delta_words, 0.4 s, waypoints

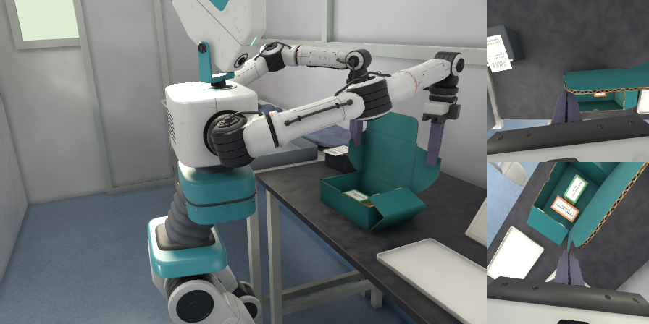R 499 388 1065, -6 100 -1, 64 5 76, 2. L 342 386 1270, 0 100 0, 47 0 -88, 2. Base. Camera 575, -2 32 95, 100 5 0

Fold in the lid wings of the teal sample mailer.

R right 2 away 2 tipright 1 open 44 L left 1 near 2 tipnear 1 tipleft 2 close 2 B500500500
